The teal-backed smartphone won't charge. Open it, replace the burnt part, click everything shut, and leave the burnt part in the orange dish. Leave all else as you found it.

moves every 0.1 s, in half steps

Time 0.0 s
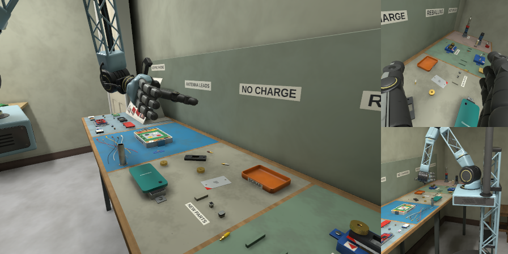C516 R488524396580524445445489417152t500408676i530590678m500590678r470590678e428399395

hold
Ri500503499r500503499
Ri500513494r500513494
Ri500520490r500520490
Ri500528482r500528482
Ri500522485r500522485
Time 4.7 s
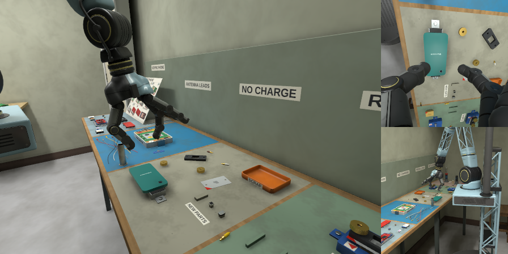C516 R466547381514598510584483552054t500460676i530625657m500537678r470625657e392380371

R508564487512498526500e609536486
R510566487512498526500e609542478
R511566484510500527500e608550471
R508562484510500527500e603552470
R506550491508498521500e582544476
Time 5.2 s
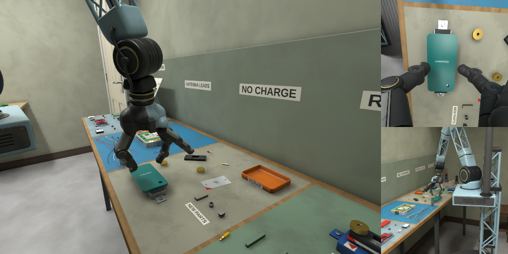C516 R468563378491598520586498551054t500460676i530625657m500537678r470625657e420391366

R504538495508498514500e557534482
R500524497
R500514500
R498506501
hold
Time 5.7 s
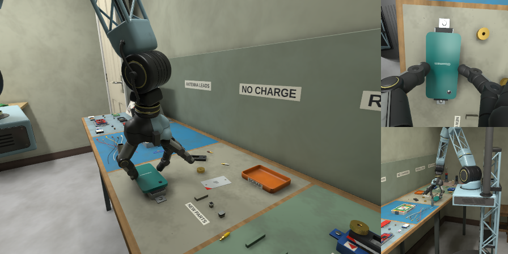C516 R468568378487597522585500552054t500460676i530625657m500537678r470625657e428396363

hold
hold
Rt500504500m500496500
Rt500505500m500495500
Rt500505500m500495500
Rt500505500m500495500
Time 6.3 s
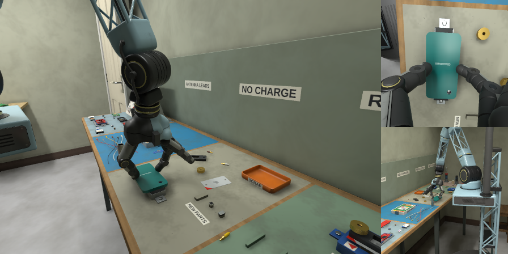C516 R468568378487597522585500552044t500464676i530625657m500532678r470625657e428396363

Rt500505500m500495500
Rt500505500
Rt500514496i500497503m500479493r500496503
R500502500t500528490i500493506m500459482r500493506
Rt500538483m500445470r500493506
Ri500492506r500492506
Ri500492506r500492506
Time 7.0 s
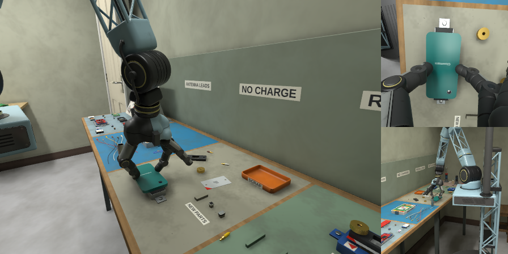C516 R468568378487597522585500552044t500465676i530618663m500532679r470618663e428396363

Ri500492506r500492506
Ri500492505r500492505
R500500500i500492505r500492505
R500496500i500492505r500492505
R500490500t500538483i500492505r500492505
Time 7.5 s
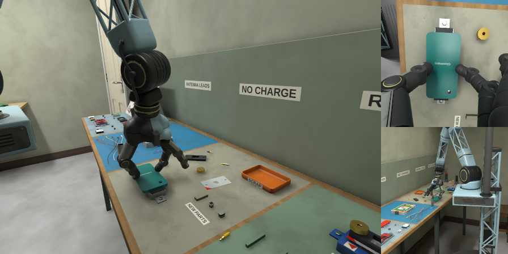C516 R468568378487597522585500552043t500465676i530606671m500532679r470606671e428396363

R500482500i500492505r500492504
R500474500
R500474500m500445469r500496502
R502474499i500499500r500496502
R500482500
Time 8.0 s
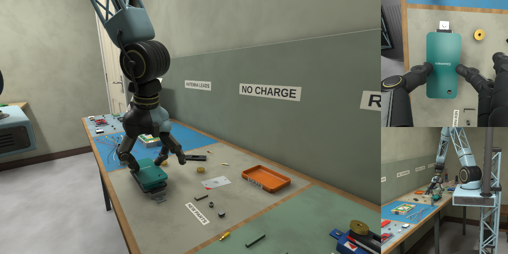C516 R468562377487597522585500552043t500466676i530598675m500532679r470597675e423393364

hold
Ri500498501
hold
hold
R505490494496500495500t500534486i500498500m500449473
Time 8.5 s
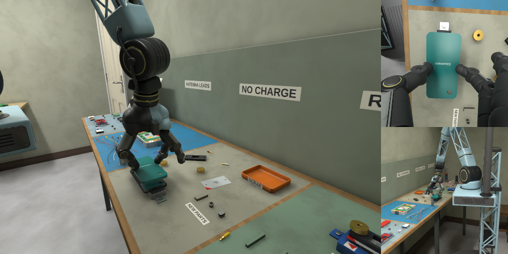C516 R468561378487597522585500552043t500466676i530596676m500532679r470595676e422393364

R511482484496498488500t500532487m500452476
R522478469492496479500t500530488i500499500m500454478
R532484453490496473500t500529489m500456480
R549488436489494476500t500528490m500457481
R558494421488492481500t500527490m500458481
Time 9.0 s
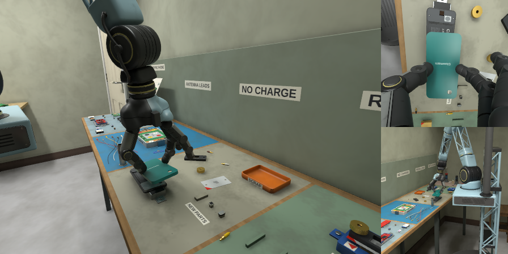C516 R476557366504599515582488556044t500466676i530595676m500532679r470595676e415389363

R568504414492490489500m500459482
R568512414494490499500
R566522418501490512500t500526491m500460483
R564530425507490522500
R550540437510492530500
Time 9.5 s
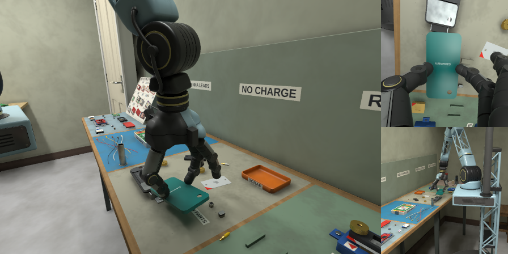C516 R493562345495599515577494563044t500466676i530595676m500532679r470595676e429398354

R536546455509492528500
R520548477506494518500
R508544491503496508500
R500530497
R500516500500500500500
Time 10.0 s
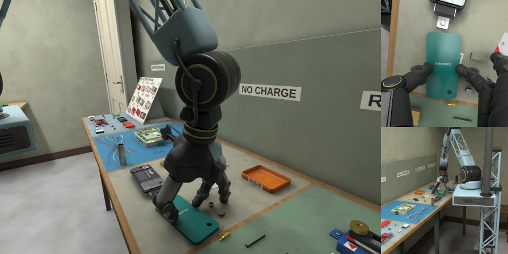C516 R496572341483597519575501566044t500466676i530595676m500532679r470595676e444411347

hold
hold
Rt500525491m500461483
R500498500t500518494i500508496m500471489r500508496
Rt500505498i500520489m500490496r500517491
Rt500495500i500520488m500504499r500528482
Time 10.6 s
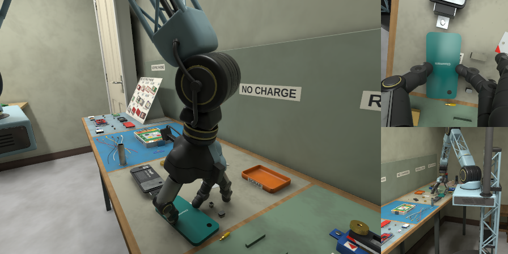C516 R496572341483597519575500566044t500465676i530607670m500532678r470606671e444411347

Rt500494500i500516489m500507499
Rt500493500i500514489m500508500r500512490
Rt500496500m500505500r500506495
hold
hold
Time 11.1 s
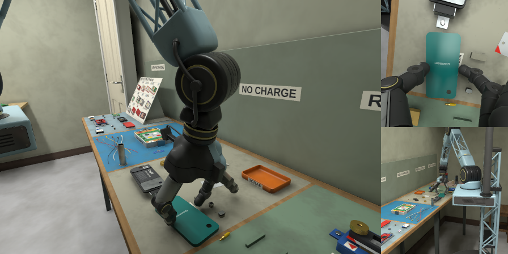C516 R496572341483597519575501566056t500459676i530624658m500539678r470625657e444411347

R500480503499500498500t500504500m500497500
R496462505498502494500t500505500m500496500
R488448511494504485500m500496500
R482450519488504477500t500504500m500496500
R478454527484504469500t500506499i500499501m500492499r500499501
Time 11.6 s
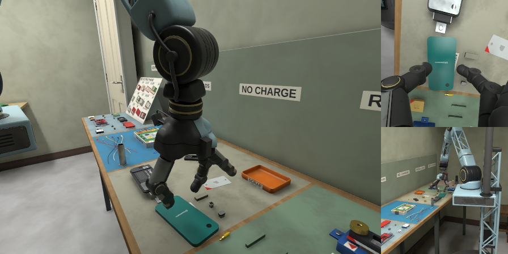C516 R494562343495599513577495564047t500464676i530624657m500534678r470625657e434402351

R475460534485504466500t500501500i500501500m500500501r500499500
R469466536486506465500t500503500m500497500
R464470545488506464500t500499501m500501501r500501499
R452472559490506467500
R443472570494508472500t500499500i500501499m500501500
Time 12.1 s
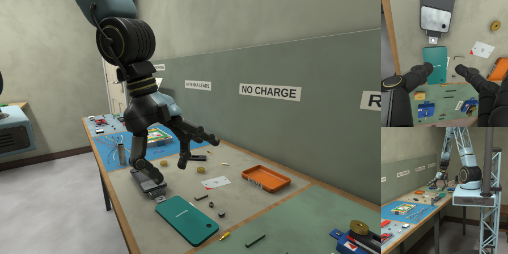C516 R485554355525597502576479561043t500465676i530623658m500532678r470625656e413388361

R438478581500508483500
R435486586506506495500
R435496586509506506500i500502498
R440502583508506511500
R451508572505504516500
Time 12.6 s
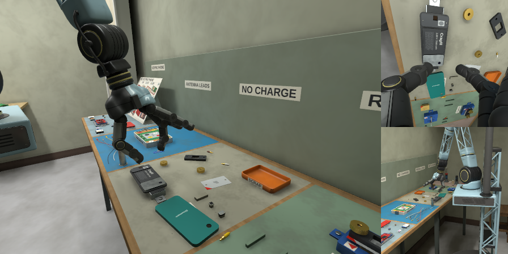C516 R470552376526596505580476555044t500465676i530623659m500533678r470625656e400382370

R464512555501504522500e509504538
R471516544501502524500
R473520540498504527500
R473528540495504526500
R479534536492504523500
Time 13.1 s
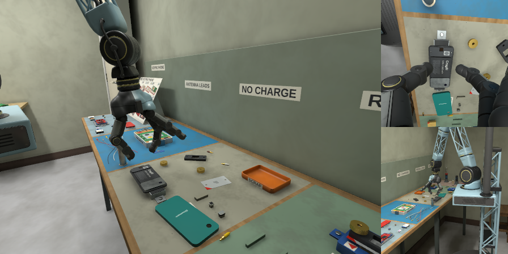C516 R462557388505600502585494553044t500465676i530623659m500533678r470625656e405385381

R487536522494502515500
R493526510496502508500
R496514505
hold
hold
hold
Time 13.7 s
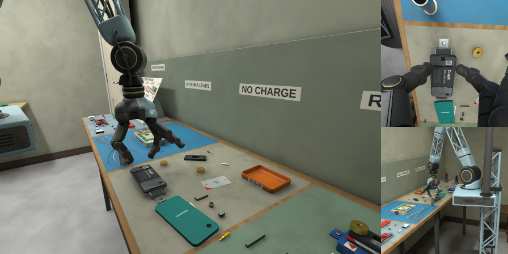C516 R460562390500600500586500552044t500465676i530623659m500533678r470625656e411388386

R500510500
R502520499
R502528499501500502500
R502524499
R499520498
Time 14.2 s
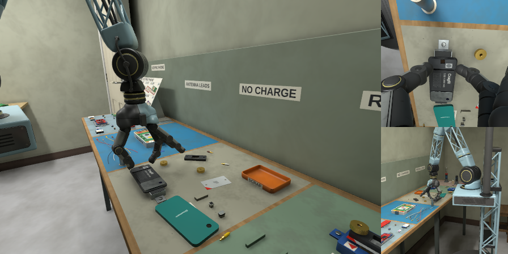C516 R461567390499600500586501552044t500465676i530623659m500533678r470625656e417391387

R500514500
hold
R500502500
hold
hold
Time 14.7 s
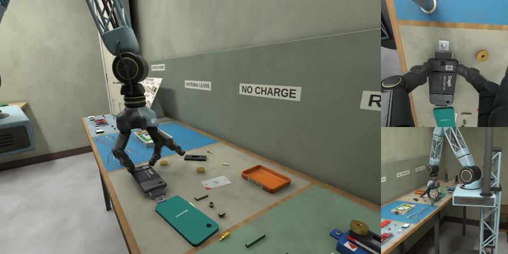C516 R460568390499600500586500552044t500465676i530623659m500533678r470625656e419392387

hold
Rt500503500i500502498m500497500
Rt500505500m500495500
hold
Rt500505500m500495500
Rt500505500m500495500
R500502500t500501500m500495500
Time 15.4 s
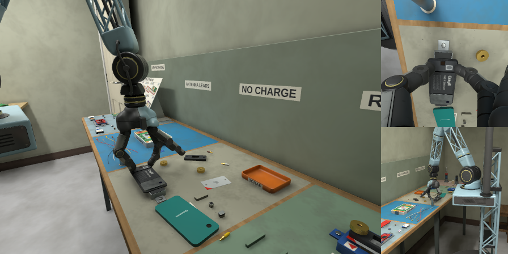C516 R460568390499600500586500552035t500470676i530622660m500528678r470625656e418392387

Rt500505499i500502498m500492498r500498501
Rt500516495i500499501m500476491r500494505
Rt500526490i500496504m500462483r500493506
Rt500529488i500493506m500458479r500492506
Ri500491507r500492506
Ri500492506r500492506
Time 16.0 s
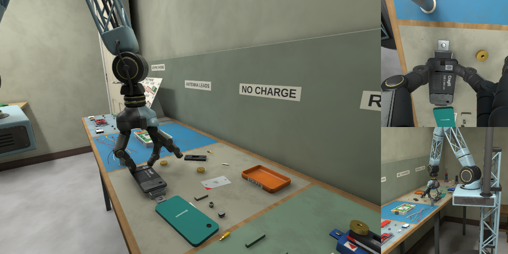C516 R461568390500600500586500552034t500470676i530614666m500527678r470615665e418392387

Ri500494505r500492505
R500502500r500492505
R500496500i500497502r500492505
R500490500r500492505
R500482500r500492505
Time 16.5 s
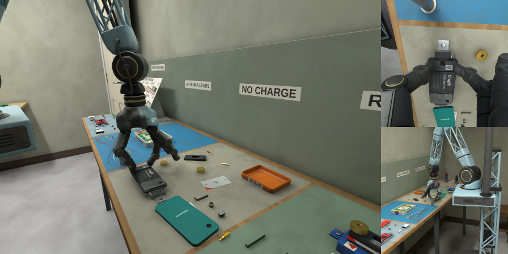C516 R461567390500600500586500552034t500470676i530606671m500527678r470603672e418391386

R500476500r500491504
R500476500
R500474500
R500482500
hold
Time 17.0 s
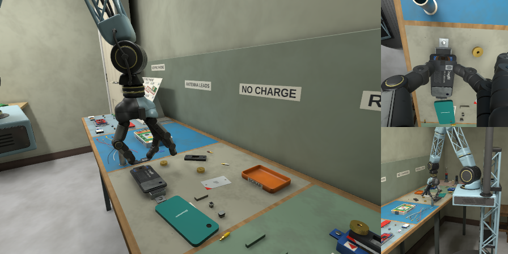C516 R460562390500600500586500552034t500470676i530606672m500527678r470595676e412388386

hold
hold
hold
R508500501500506500500t500527489m500461481r500499501
R521500504500514500500t500526490m500463483
R547502510500522500500t500525491m500464484
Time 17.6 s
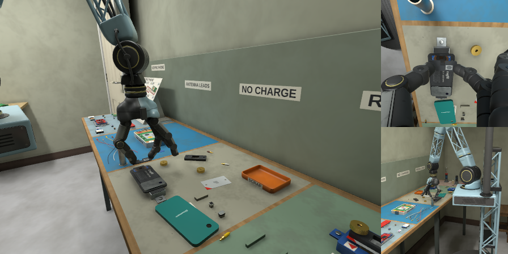C516 R462562390500600500588500548034t500470676i530606672m500527678r470595676e412389386

R568506514499528498500t500524491m500465485
R588512517499532498500t500523491m500466485
R596516521502536499500m500467486
R590526517502536499500t500522492
R575534514499532498500
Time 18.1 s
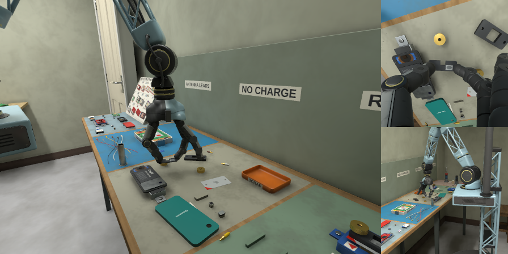C516 R483565394500600500598500521034t500470676i530606672m500528678r470594676e425396393

R544542509499520498500
R519540506500510497500
R504528499
R499514498
R498506501500500500500
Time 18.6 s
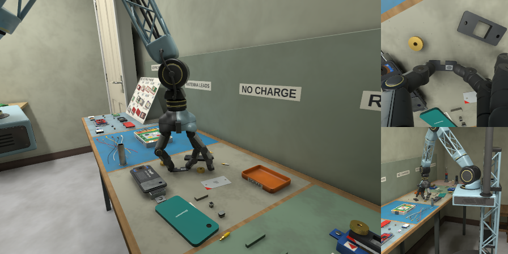C516 R489573395500600500599500511034t500470676i530606672m500528678r470594676e433403396

hold
hold
hold
Rt500519493i500505497m500471488r500503498
R500498500t500510496i500505496m500485494r500515492
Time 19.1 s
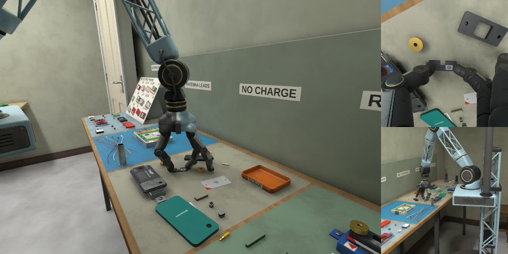C516 R489573395500600500599500511034t500470676i530607671m500528678r470595676e433403397

Rt500499499i500512491m500500499r500522488
Rt500495500m500506500r500520488
Rt500494500i500512491m500507500r500516489
Ri500510492r500510491
Rt500497500m500503500r500510491
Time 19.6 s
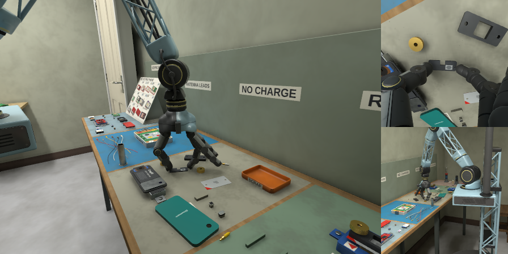C516 R489573395500600500599500511046t500465676i530623659m500534678r470619662e433403397

Rt500499500
Rr500503497
Rr500503497
hold
Rr500503497
R500494500
R500484500r500503497
R499470498r500506494
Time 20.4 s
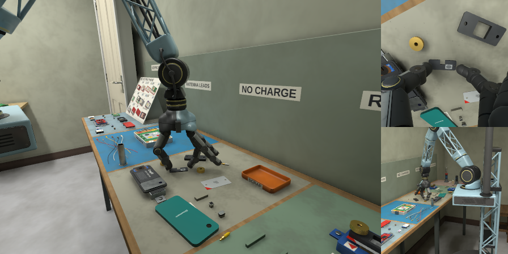C516 R489572395500600500599500511047t500464676i530624658m500534678r470618663e432402396

R499460498
R500456500
R500460500
R500472500
R500486500
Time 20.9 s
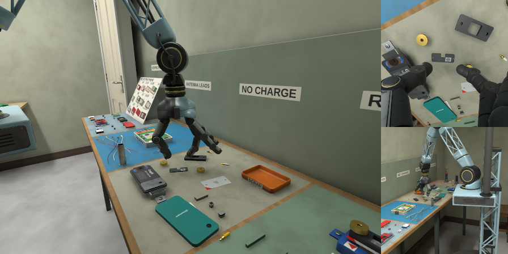C516 R489562395500600500599500511047t500464676i530624658m500534678r470619662e425397395

hold
hold
hold
Rr500505496
Rt500492503m500508502
Rt500473506m500526505r500505496
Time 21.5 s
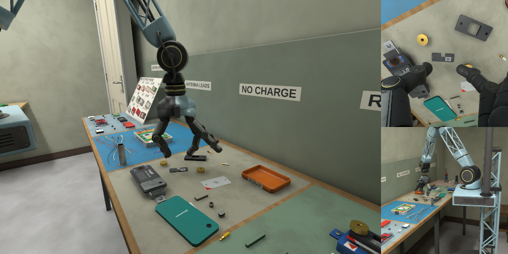C516 R489562395500600500599500511049t500463676i530624658m500535678r470621660e425397395

Rt500455504m500545503
Rt500452498m500547498r500502498
Rm500533495
Rt500479494r500501499
hold
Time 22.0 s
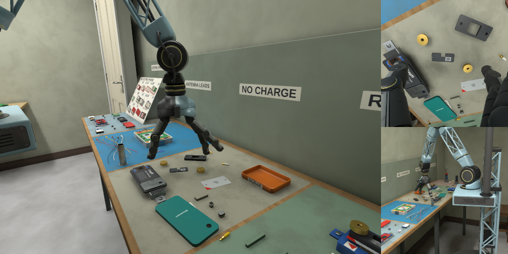C516 R489562395500600500599500511152t500412678i530624658m500588679r470624657e425397395

Rt500495498
Rt500500499m500499499
R499500498500498500500t500504500m500495500
R497500500500496500500t500508500m500492500
R493498500500494500500t500510500m500490500
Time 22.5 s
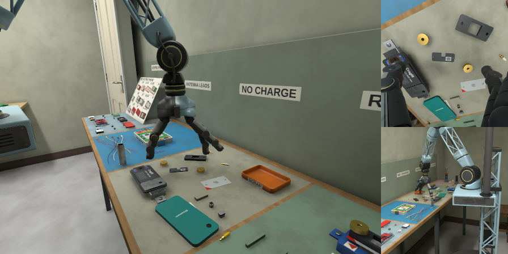C516 R489562395500600500599500512149t500412676i530624658m500585678r470624657e425397395

R489498498500494500500t500511500m500490500
R483498498500492500500t500509500m500490500
R479500496500490500500t500507500m500489500
R473500498500490500500t500506499m500489499
R469500496500488500500t500506499m500489500
